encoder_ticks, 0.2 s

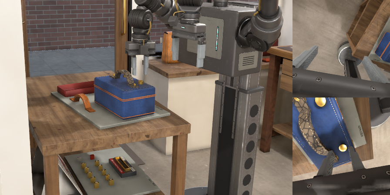R joints 125 1 -114 103 -59 29 -63, 461 -14 176, 0 0 -100, -97 24 0, 36. L joints 143 32 -131 100 -75 41 148, 505 311 291, 0 0 -100, 0 -100 0, 110. Torso joints 706. Base. Camera 1415 1323 586, -57 -77 -30, -81 59 2
3475,2056,752,3222,1376,2382,1331,36,3672,2408,555,3186,1200,2512,3729,110,706,0,0,2048

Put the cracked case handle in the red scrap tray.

3507,2092,729,3206,1371,2423,1206,36,3670,2406,555,3183,1200,2512,3728,110,706,0,0,2048
